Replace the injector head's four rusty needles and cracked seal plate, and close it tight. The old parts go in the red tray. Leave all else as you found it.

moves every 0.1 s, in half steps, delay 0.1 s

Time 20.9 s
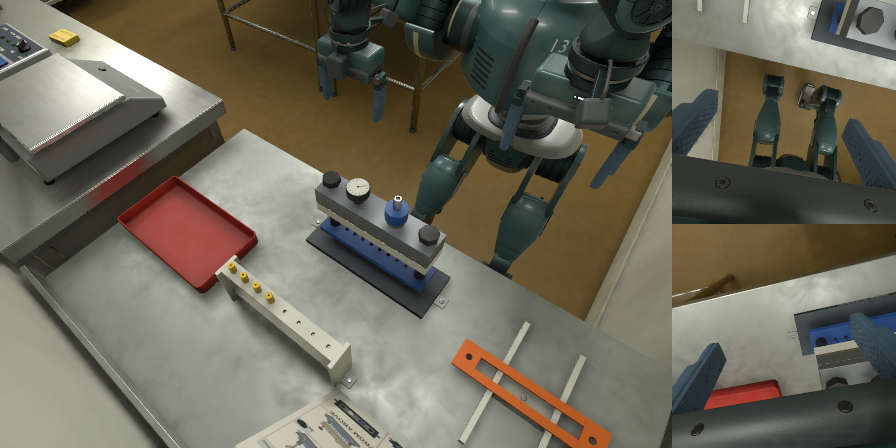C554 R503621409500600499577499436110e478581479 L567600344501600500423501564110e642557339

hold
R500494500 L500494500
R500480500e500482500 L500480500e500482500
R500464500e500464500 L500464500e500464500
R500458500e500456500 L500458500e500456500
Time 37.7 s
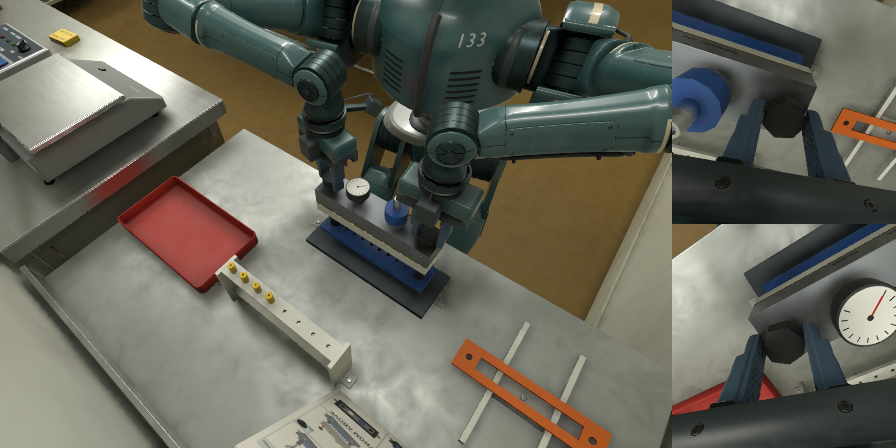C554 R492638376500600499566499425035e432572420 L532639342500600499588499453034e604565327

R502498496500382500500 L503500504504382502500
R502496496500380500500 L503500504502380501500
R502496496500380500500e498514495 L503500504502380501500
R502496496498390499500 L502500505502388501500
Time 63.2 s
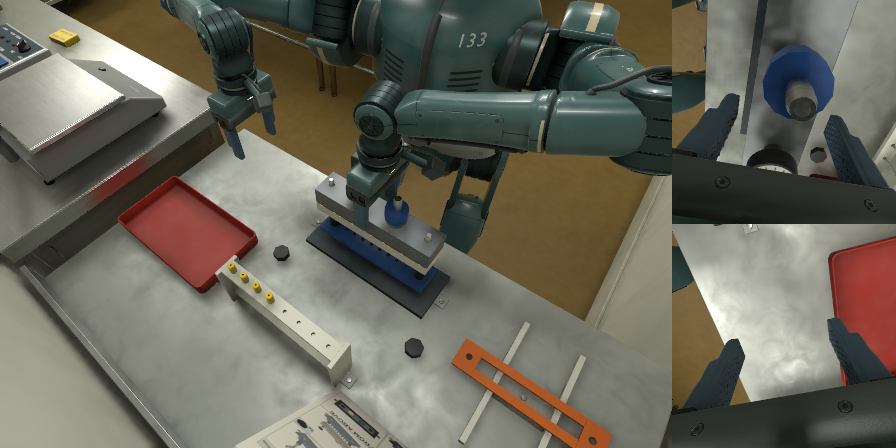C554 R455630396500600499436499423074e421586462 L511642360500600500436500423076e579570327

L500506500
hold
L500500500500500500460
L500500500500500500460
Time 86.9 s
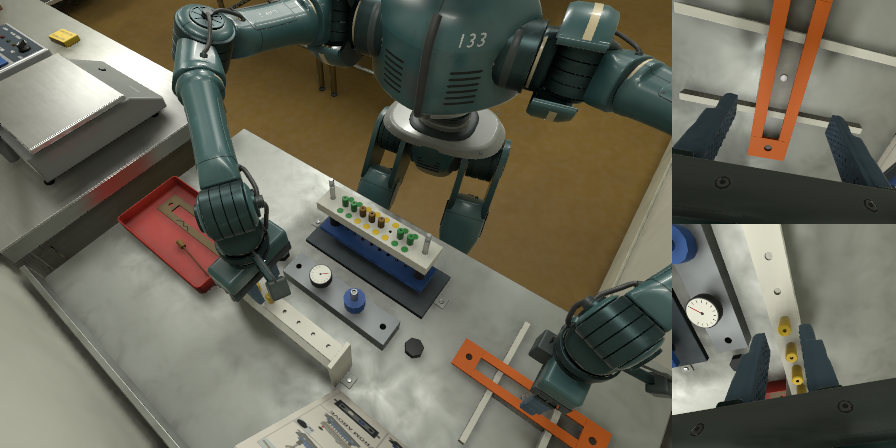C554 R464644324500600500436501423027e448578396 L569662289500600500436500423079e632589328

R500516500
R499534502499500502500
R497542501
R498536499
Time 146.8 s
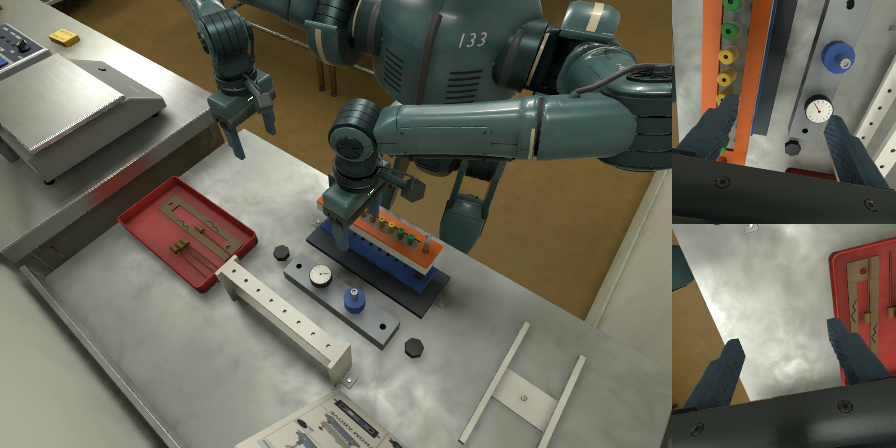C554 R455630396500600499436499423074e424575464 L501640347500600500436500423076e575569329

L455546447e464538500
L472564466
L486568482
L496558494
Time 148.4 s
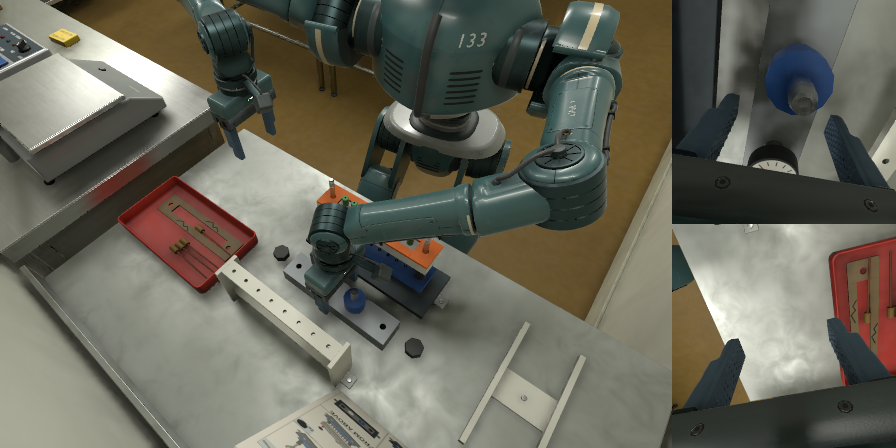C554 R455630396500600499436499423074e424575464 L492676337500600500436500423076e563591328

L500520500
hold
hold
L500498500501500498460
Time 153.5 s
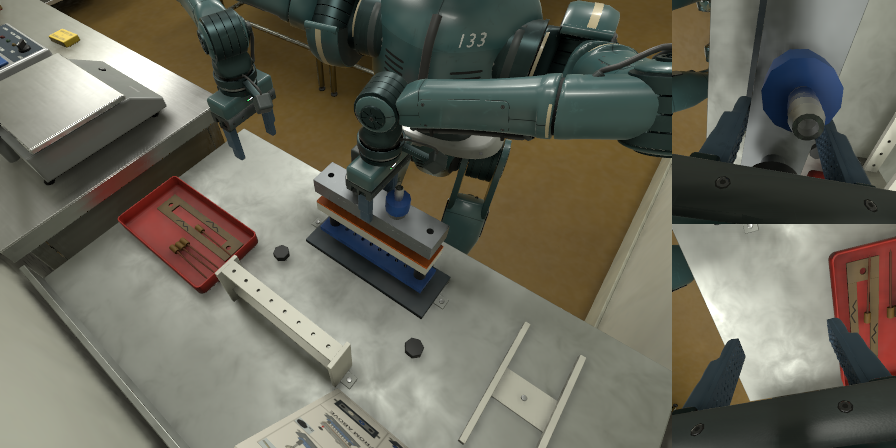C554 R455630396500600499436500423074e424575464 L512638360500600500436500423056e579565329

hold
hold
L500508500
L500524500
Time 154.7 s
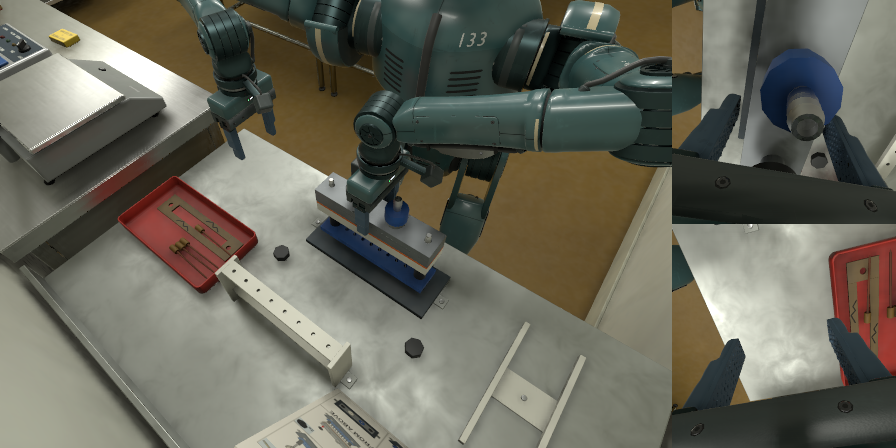C554 R455630396500600499436499423074e424575464 L511645360500600500436500423076e578567329

hold
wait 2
R503504486500476500497 L500474500
R505510471500452500500 L500444500
R506514465500438500496 L500420500
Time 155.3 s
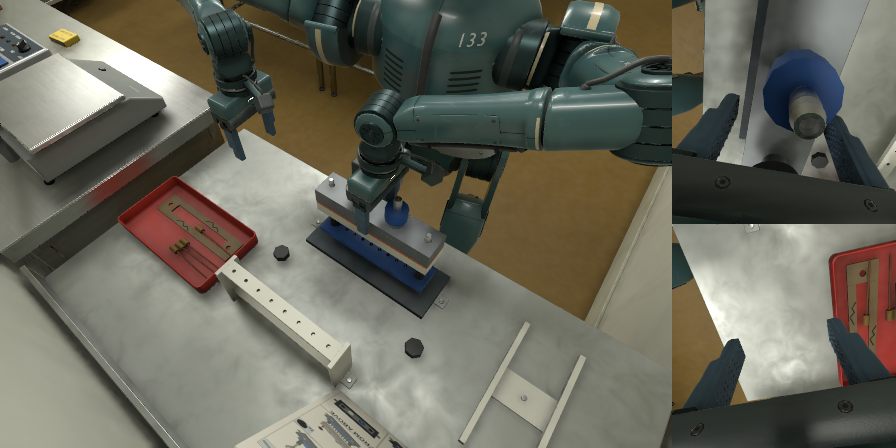C554 R456630395500600499442499419073e424574463 L512643360500600500436500423076e578566329

R507514463501432498496e502486459 L501412498500498500500
R507514463501432498500 L503426490500484500500
R508514461500432500500 L507454477500466500496
R508514461498430499500 L513488455500438500500e530484503
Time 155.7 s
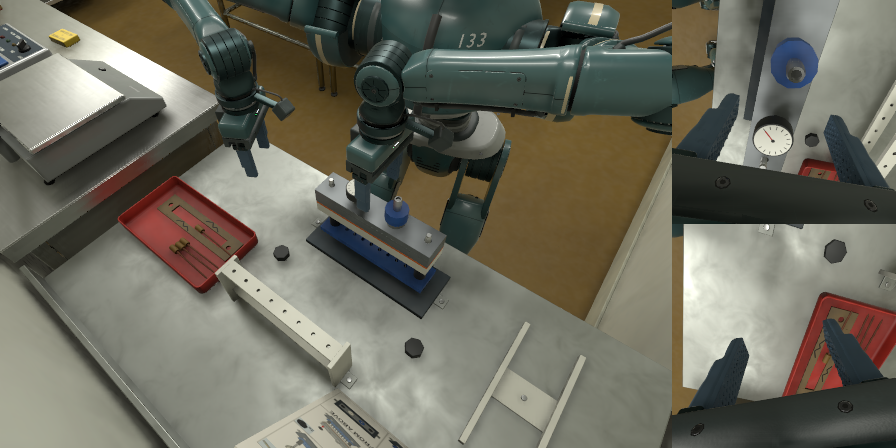C554 R457633387500600500487500401067e424572454 L512626359500600500440500420076e583560331

R508514461498430499495 L518516440500416500492e531490500
R506514461500432500500 L519530434502404501500e531498495
R506516461500432500500 L518532431502402501497e527502495
R507518463500434500500 L519532429500402500500e524502496
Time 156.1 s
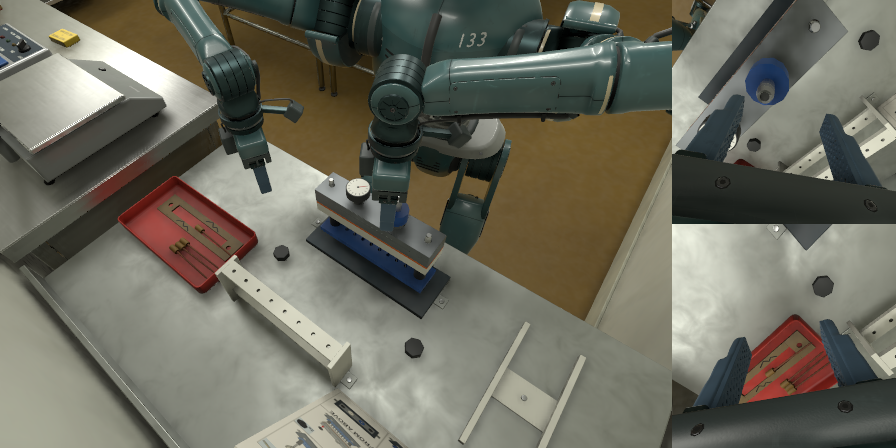C554 R458637378500600500538500407062e424572444 L515627347500600501493500400068e589558331

R507520463500436500495 L525538417497402496494e522504495
R507520463500438500500 L523534426500402500500e517502497
R505522471498442499500 L520530432500402500497e514502498
R504528473498448499500 L517530433498404499500
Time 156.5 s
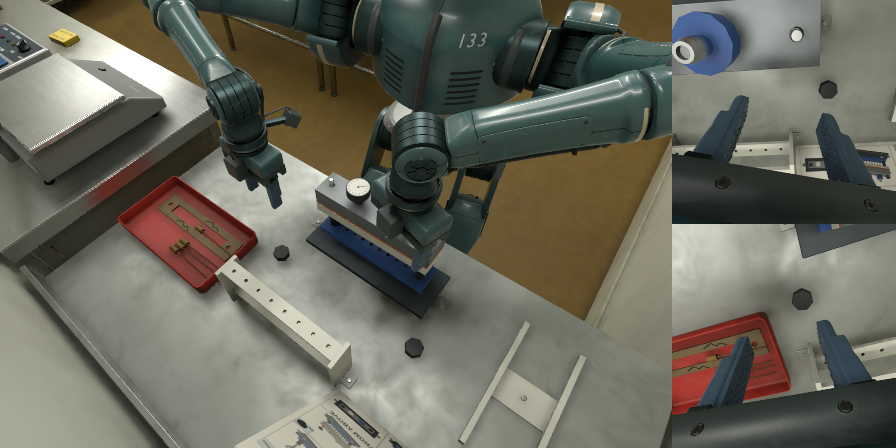C554 R460641370500600500577501436057e425573435 L520634332500600501563501422061e594559330

R504534473500454500500 L519536434498408499500
R504540478500462500500 L518542440500416500500e508528484
R503544484500470500497 L515548447500426500496e507536481
R503554490500480500500 L511558459500440500500e502546479
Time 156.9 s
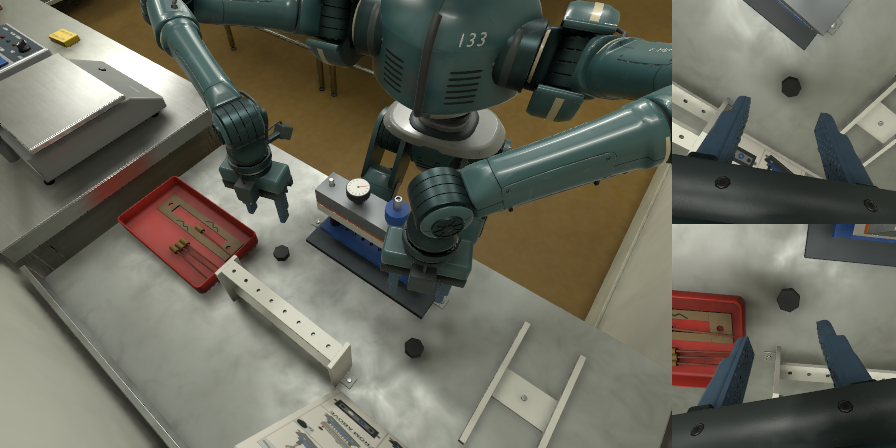C554 R461648365500600500594500466057e426577429 L524642317500600500598500480058e596562328

R503562495500490500500 L509570469500456500500e499548479
R501562498498496499500 L504582482500476500500e495556478
R500560500 L502588492498490499500e493560479
R500550500 L498580499
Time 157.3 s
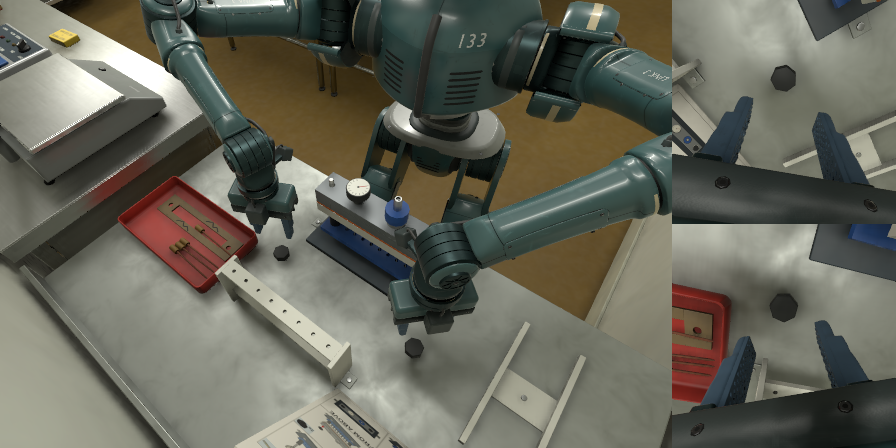C554 R461661363500600500597500476054e426582425 L526657310500600500599500514054e596573324

R502538501 L500562500
R502518501 L500534500
R500506500
hold
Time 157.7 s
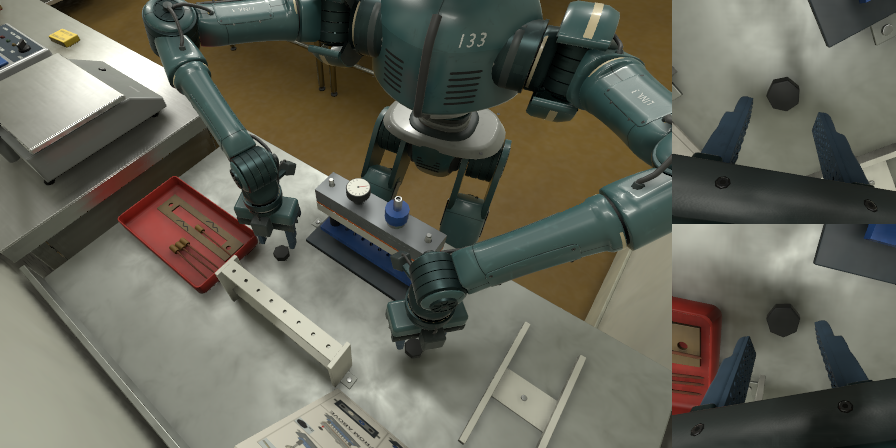C554 R461669363500600500597500476054e426586423 L526671310500600500599500515054e593581321

hold
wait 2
R500516500 L500518500
R500534500 L500536500e499532493
R500542500 L500542500e502540492
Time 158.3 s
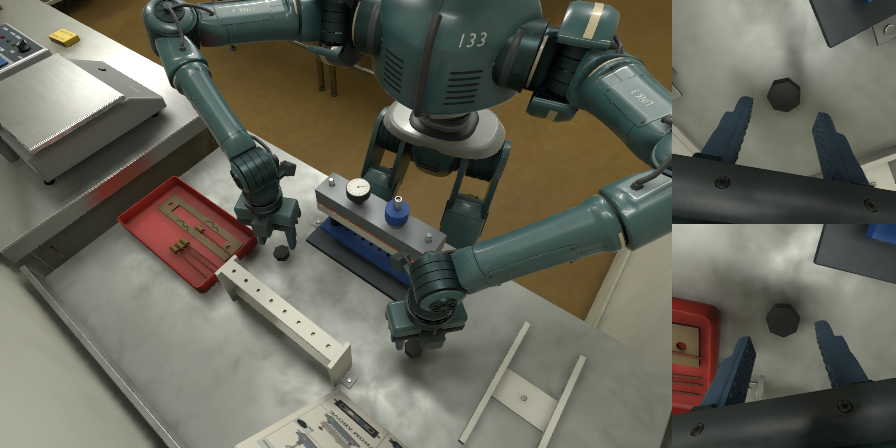C554 R461670363500600499597500476054e426587423 L526672310500600499599500515054e593581321

R500540500 L500538500e498532495
R500536500 L500534500
R500530500 L500530500
R500516500501500498500e504500491 L500518500
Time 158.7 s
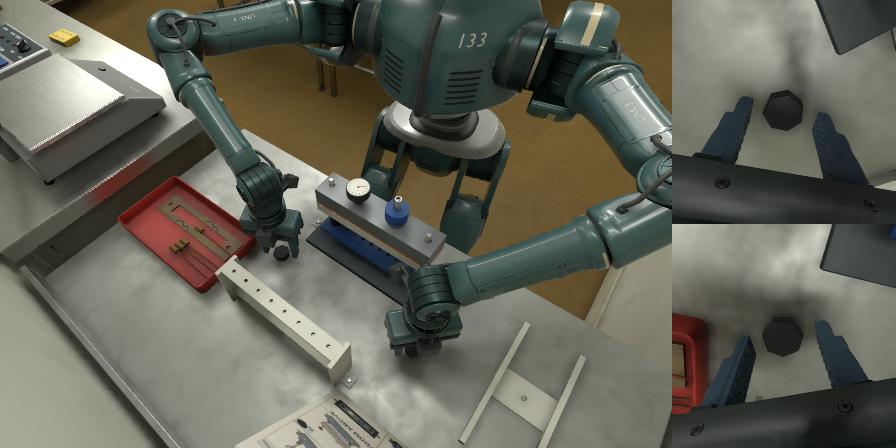C554 R461679363500600500597500476054e426591420 L526681310500600500599500515054e592588320

Re502496496 L500506500
R500500500
R500500500500500500460 L500500500500500500460
R500500500500500500460 L500500500500500500460
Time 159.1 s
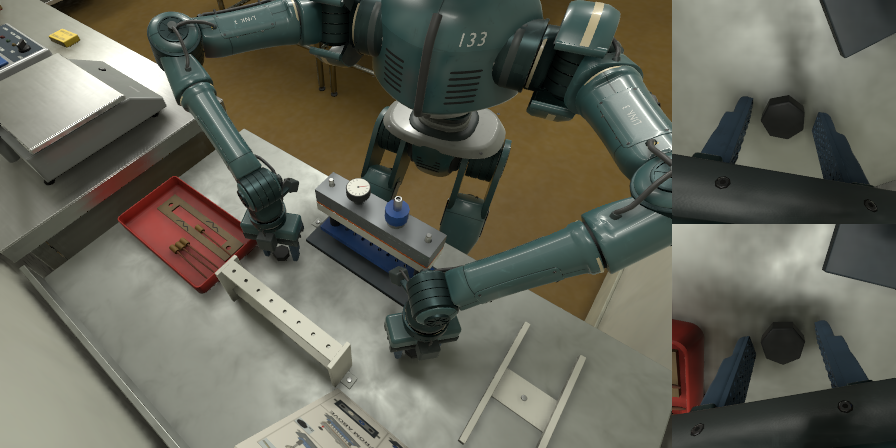C554 R461681363500600500597500476054e427591420 L526683310500600500599500515054e592590320

R500500500500500500460 L500500500500500500460
L500500500500500500460
R500500500 L500500500500500500464
R500500500500500500460
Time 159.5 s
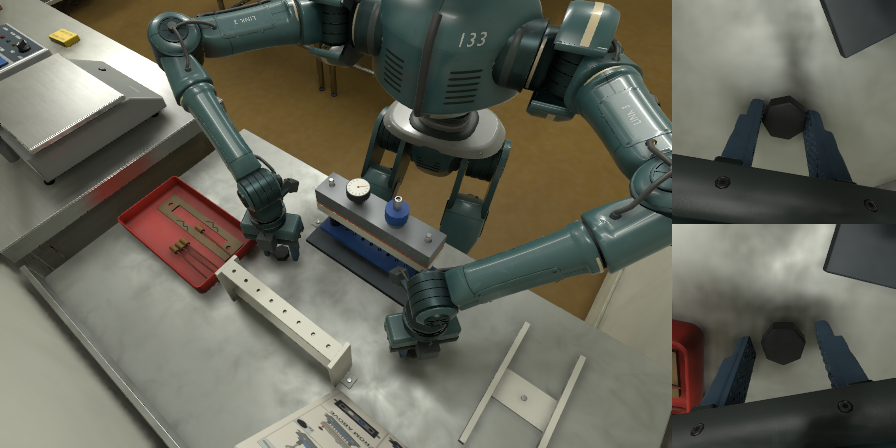C554 R461681363500600500597500476050e427591420 L526683310500600500599500515035e592590320

R500500500500500500460
hold
hold
hold
R500470500 L500470500
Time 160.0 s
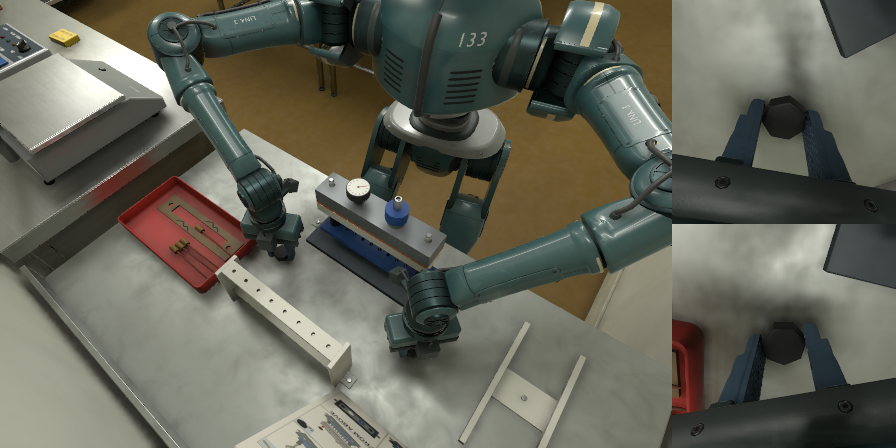C554 R461681363500600500597500476034e427591420 L526683310500600500599500515035e592590320

R500438500 L499438502
R500410500 L499412502
R498398499 L502400501
R498392499e501450525 L500392500
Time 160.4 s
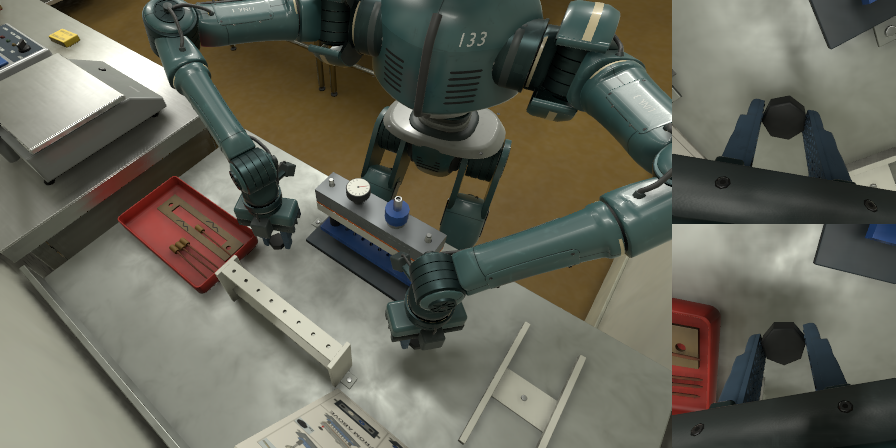C554 R461667363500600500597500476034e426586423 L526669310500600499599500515035e595584321

R498390499e506450521 L500392500
R498390499501500503500e508450520 L499392502
R500394500501498503500 L501394503
R508408502500494500500 L503406508500496500500
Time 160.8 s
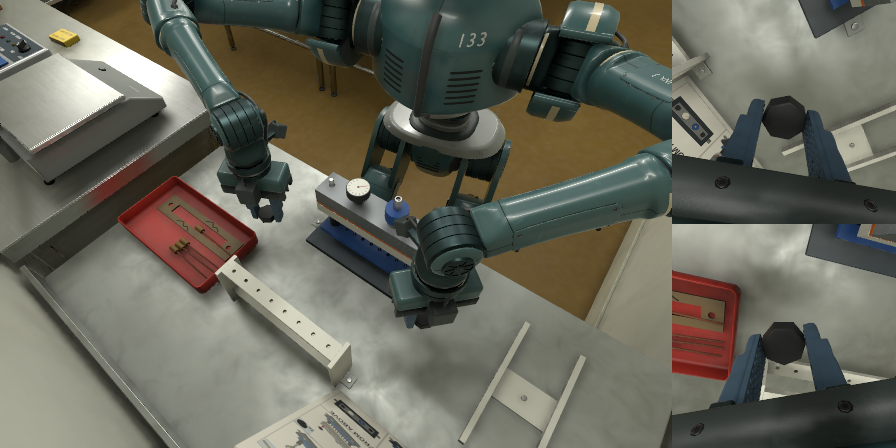C554 R461643363500600500597500476034e427576428 L526645311500600499599500515035e599573324

R517426506500490500500 L504422515500490500500
R526444511500482500500 L504444529502484501500e510466516
R536460513500476500500 L507460539503478499500
R545476518500472500500 L508476546501472498500
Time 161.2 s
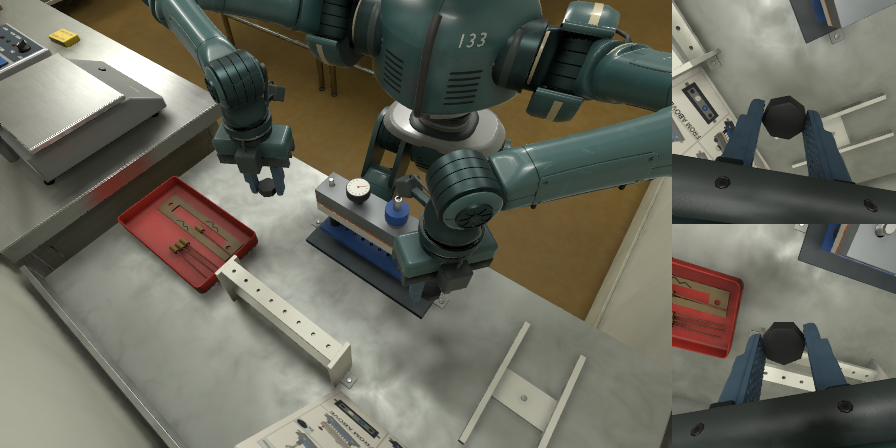C554 R466627365500600500599500487034e428569430 L527630315500600500597500524035e602565327

R550488520500468500500 L509486554500468500500
R556496523500464500500e510486489 L511496559500464500500
R557502524500462500500e512486486 L512502562502462501500
R559504525501462498500 L511504563503462499500
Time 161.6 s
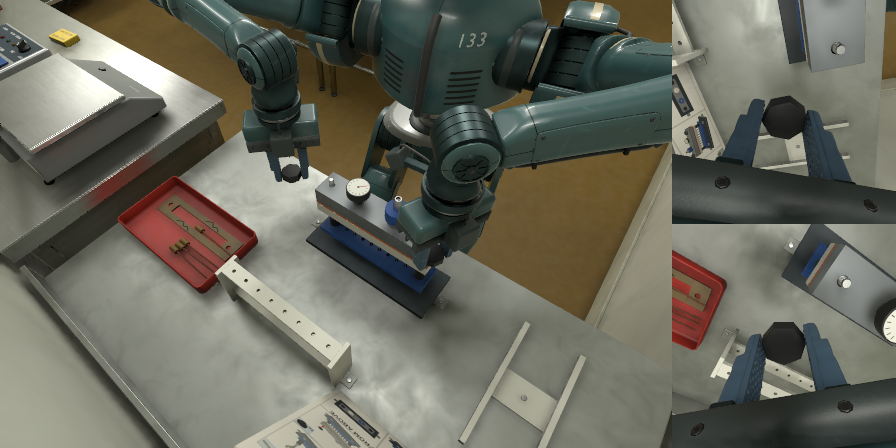C554 R477625370499600499599501512034e430567429 L529627327500600499588500547035e605560330

R559504525501462498500 L511504563503462499500
R556504523500464500500 L511504559501464498500
R548504519500468500500 L511504550500470500500
R528502511501480498500 L506502529500482500500
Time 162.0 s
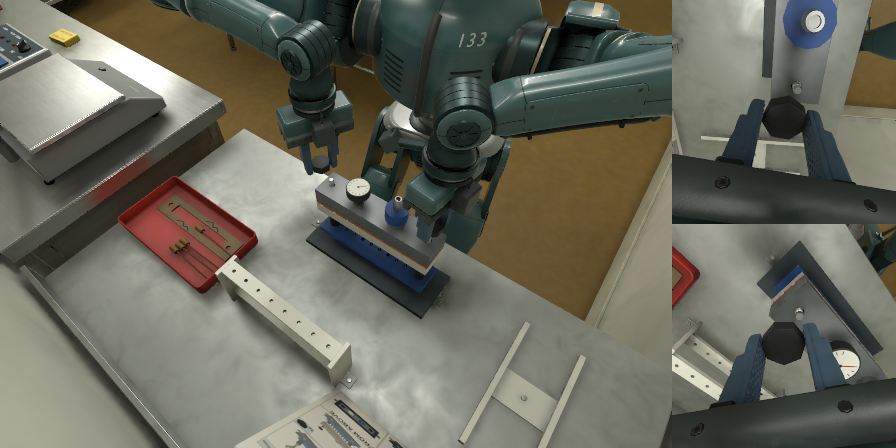C554 R489626375499600499592501539034e433565424 L532628340500600500572500569035e606556333

R509500504 L501502512
L499500502
hold
hold
hold
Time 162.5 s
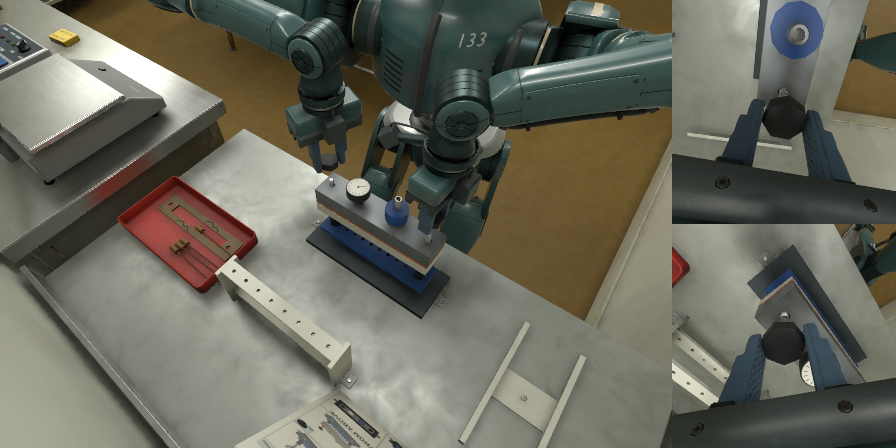C554 R492626376500600500590500544034e433565423 L532628343500600500568500573035e606554334

R501518498 L499518497
R503534499e500508491 L499534497
R503534499e499506493 L500534500
R500524500 L500526500
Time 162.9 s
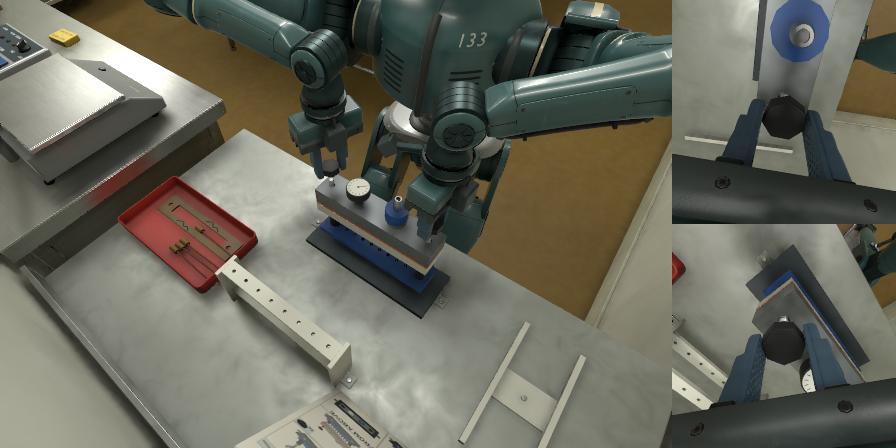C554 R492631375500600500590500544034e433566421 L532632342500600500569500573035e605556333

R500520500 L500520500
R500516500 L500516500
R500516500 L500514500
R500516500 L500514500
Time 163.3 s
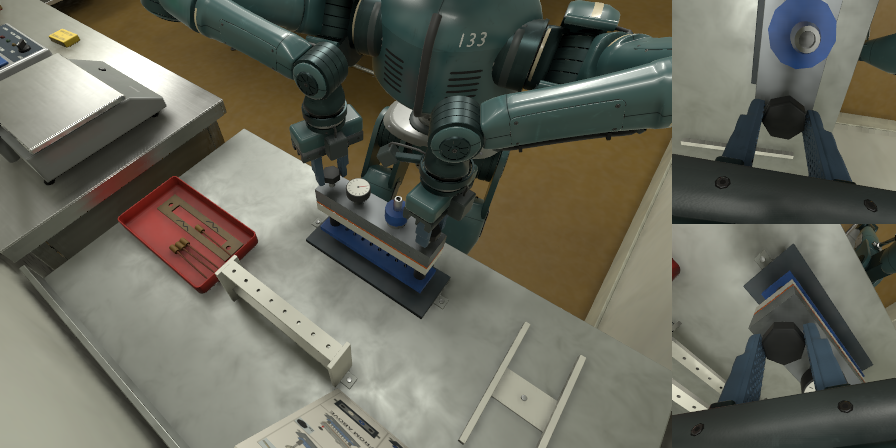C554 R492634375500600500590500544034e433568420 L532637342500600500569500573035e604557332

R500518500
R499518502500508500500 L501504498502508501500
R498516504500550500500 L500502500500548500500
R498516504501594498500e507486504 L500502500500594500500e503520490
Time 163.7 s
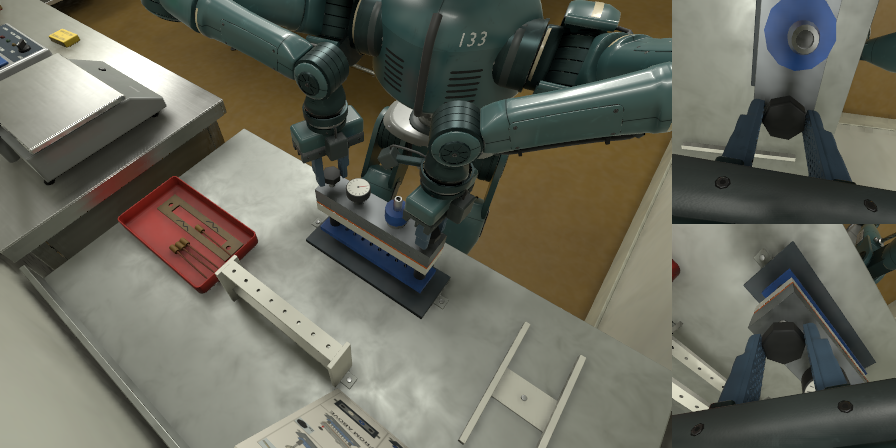C554 R492635375500600498593501537034e433568420 L532638342500600500573500568035e603558331

R499512502501614498500e511476505 L500502500500616500500
R500500500500618500500e513472504 L500502500500620500500
R500500500500620500500 L500502500500620500500
R500500500500620500500e513472504 L500502500500620500500
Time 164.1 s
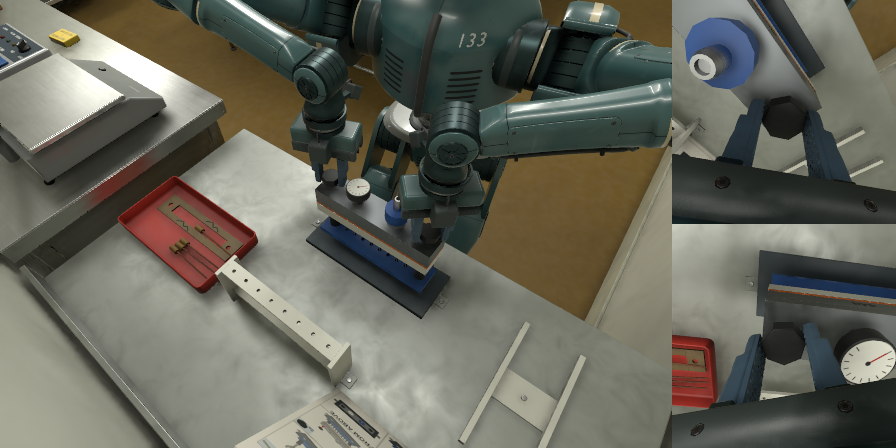C554 R492637375500600499590500456034e435564421 L532638342500600500600500491035e604563328

R500500500500618500500 L500502500500620500500
R500500500500620500500e517470506 L502502501499620502500e503520490
R499500502500620500500 L502502501499620502500
R501500503500618500500e523466507 L502502501500620500500
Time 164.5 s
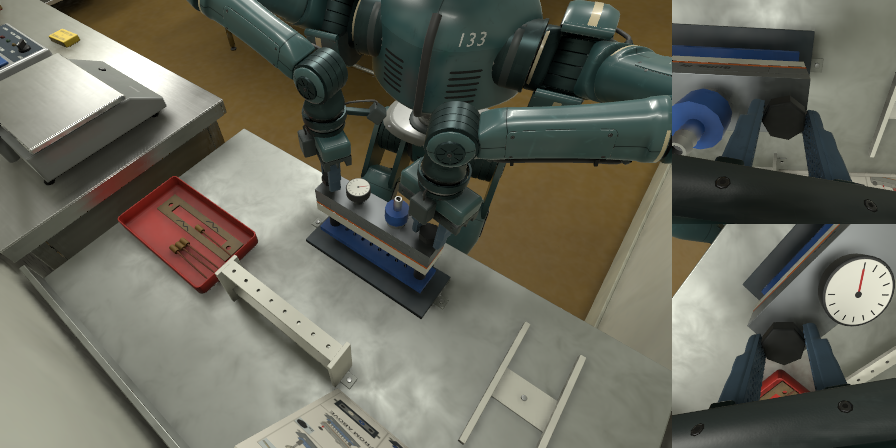C554 R492637375500600499522499402034e438558422 L532638342500600500555500417035e604568326

R501502503502618501500 L502502501500620500500
R501502503502620501500e529464505 L503502499500620500500e504520493
R501502503500620500500 L503502499500618500500
R501502503502618501500e533462505 L503502499500618500500
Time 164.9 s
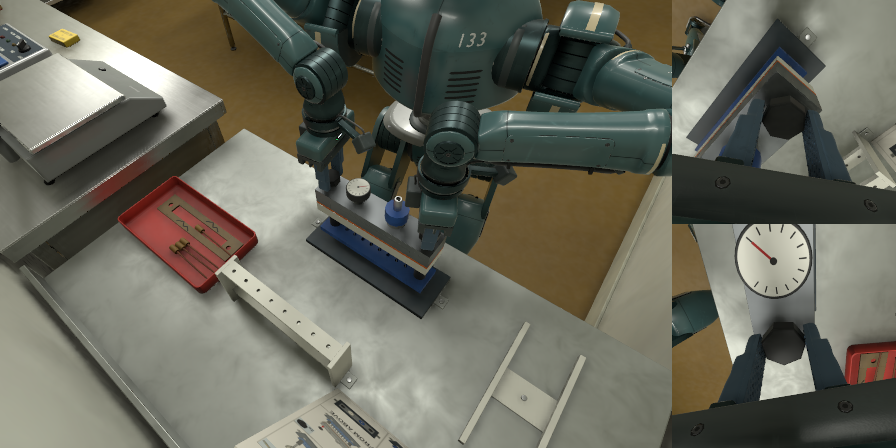C554 R492637375500600499438499422034e443550423 L531638343500600501470501405035e605573324

R503502504502618501500 L503502499500620500500
R503502504502620501500 L504502497499620502500e504512497
R503502504503620499500e521482502 L504502497499620502500
R503502504502618501500e505496498 L504502497499618502500
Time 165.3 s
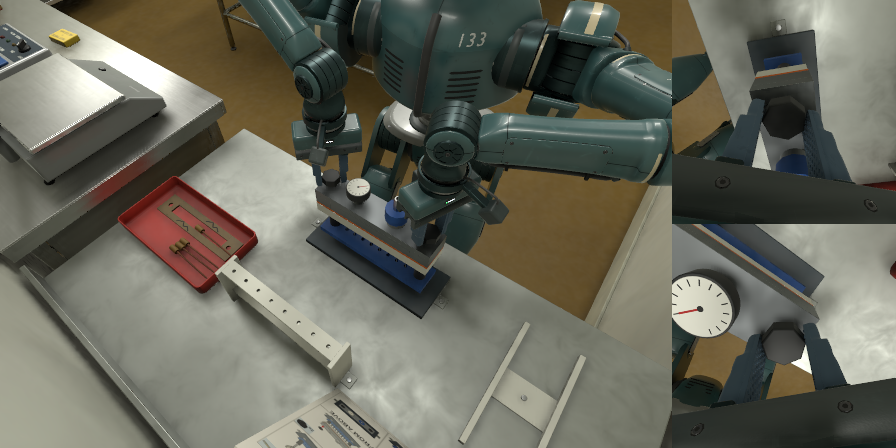C554 R492637375500600499400500499034e451542425 L532638343501600501407501464035e605576323

R503502504502620501500e499502497 L502502496499618502500
R503502504502620501500e501500498 L502502496499620502500
R502502501502618501500e497504496 L502502496499620502500
R502502501502618501500e501500498 L502502496499618502500
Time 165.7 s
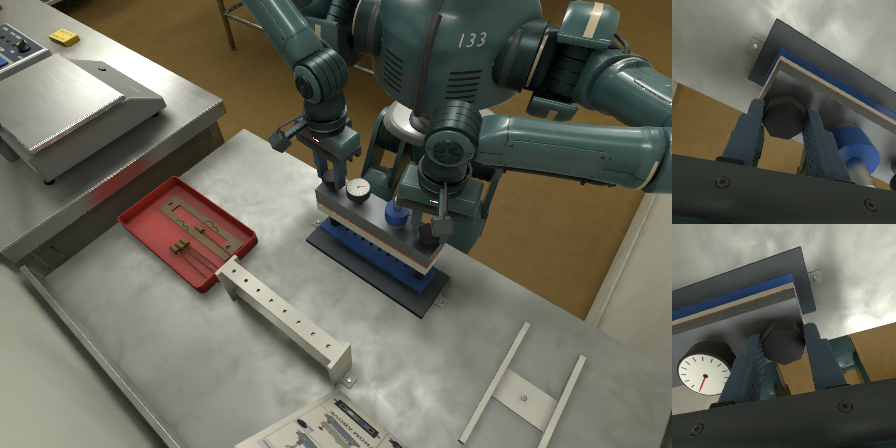C554 R492637375500600499436501577034e452542425 L532638343501600501413501550035e605579322

R502502501502618501500e508494497 L500502496499618502500
R502502501502610501500 L500502496499610502500
R502502501502570501500 L500502496499570502500
R502502501503526499500
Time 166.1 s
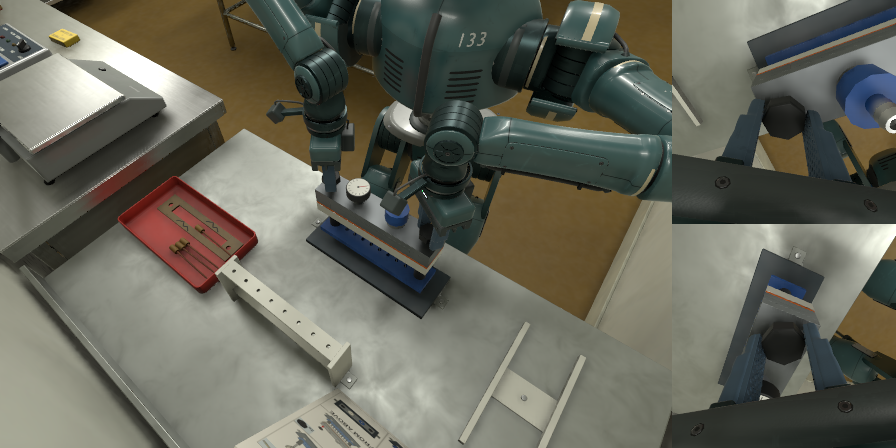C554 R492637375500600499513501599034e454540425 L532638343501600500477500597035e605583321

L499502497500504500500
hold
hold
R502502501502496501510 L499502497500494500510
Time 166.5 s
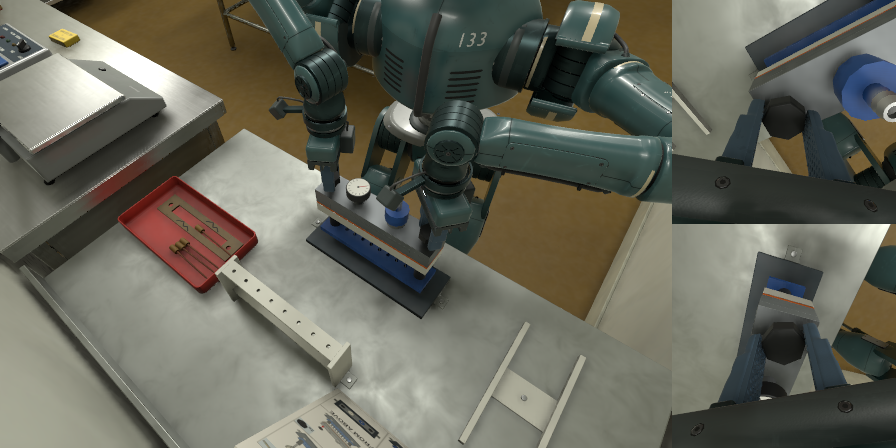C554 R492637375500600499518501598034e456539425 L532638343501600500482500598035e605583321

R502502501503484499500e484514497 L499502497500482500509
R502502501501444498500e453540495 L501502498502444501500
R498500499499404497500 L500500500500404500500
R497500501500384500500 L497498501500386500500e501484503
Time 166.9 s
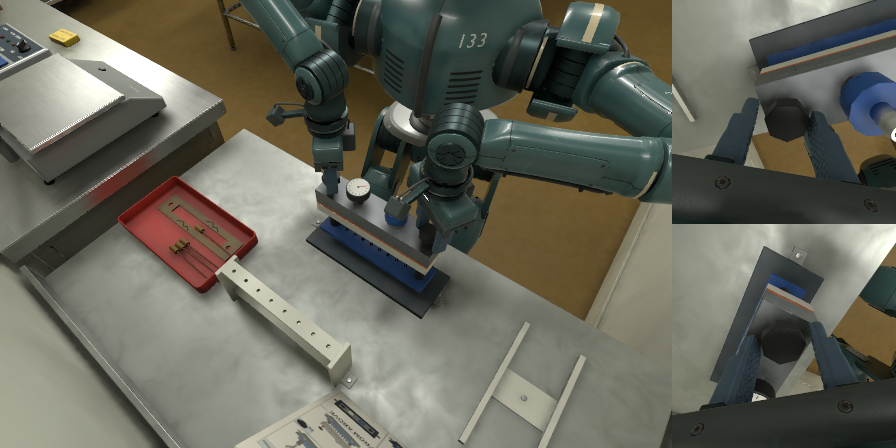C554 R492637375500600499490501599044e451543424 L532639342500600500454500589044e605583321

R500500500500382500500 L499500502500382500500
R501500498500382500500 L500500500500382500500
R499500497498382499500 L500500500500382500500e500484504
R500500500498382499500 L500500500500382500500
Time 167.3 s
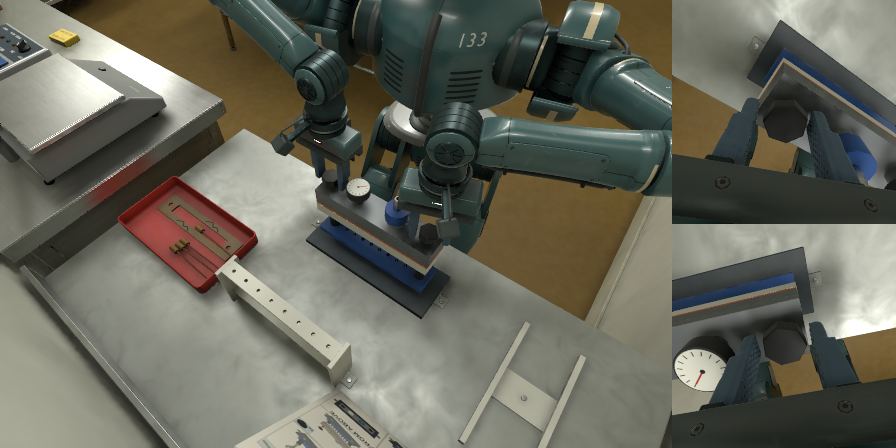C554 R492637375500600500417500555044e443551423 L532639343501600500402501522044e605580322

R500500500500382500500 L500500500500382500500e502480505
R500500500500382500500 L500500500500382500500
R500500500500382500500e484526497 L500500500500380500500
R500500500500382500500 L500500500500382500500
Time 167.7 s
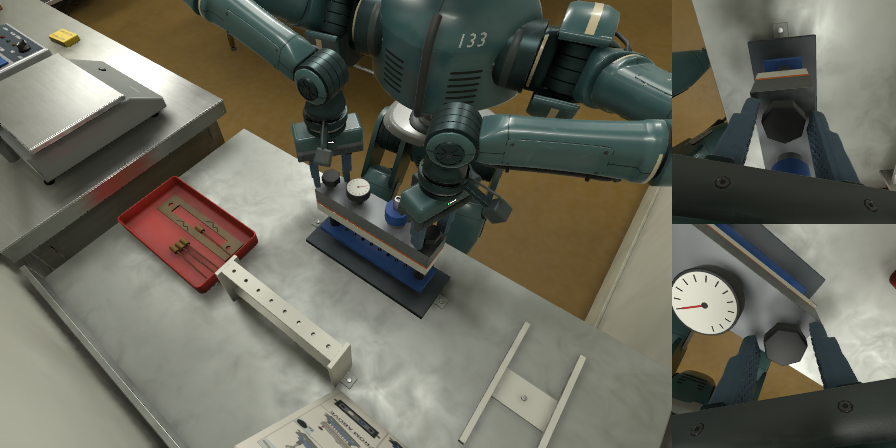C554 R492637376500600499404500470044e437559422 L532639342501600500421501438044e605576323

R500500500500382500500 L500500500500382500500e499480506
R500500500501382498500 L500500500500382500500
R500500500500382500500e488522497 L500500500500382500500
R500500500500382500500 L500500500500382500500
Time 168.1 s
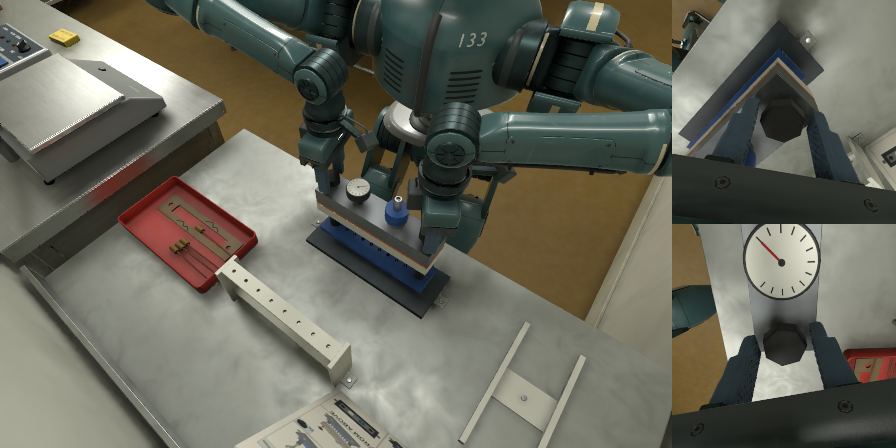C554 R492637376500600500462500407044e434565421 L532639342501600500498500400044e605572324

R500500500500382500500 L500500500500382500500e500478509
R500500500500382500500e493520496 L500500500500382500500
R501500498500382500500 L500500500500380500500
R500500500500382500500 L502500501500382500500
